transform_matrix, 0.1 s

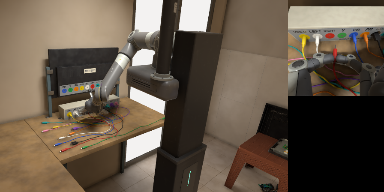R 597 111 56, 71 -9 -70, -10 -99 2, 4, tips 0 -17 158, 30 126 155, 0 10 161, -30 123 159. Base. Camera -623 775 675, 69 -65 -33, -66 -74 8
matrix: 0.697 -0.103 0.709 0.597 -0.060 -0.995 -0.086 0.111 0.714 0.017 -0.699 0.056; gripper: 0.004; thumb: 0.000 -0.017 0.158; index: 0.030 0.126 0.155; middle: 0.000 0.010 0.161; ring: -0.030 0.123 0.159
base: 0.000 0.000 0.000

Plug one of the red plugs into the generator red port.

matrix: 0.705 -0.034 0.709 0.616 -0.024 -0.999 -0.023 0.123 0.709 -0.001 -0.705 0.042; gripper: 0.000; thumb: 0.000 0.004 0.144; middle: 0.000 -0.023 0.133; ring: -0.030 0.127 0.154
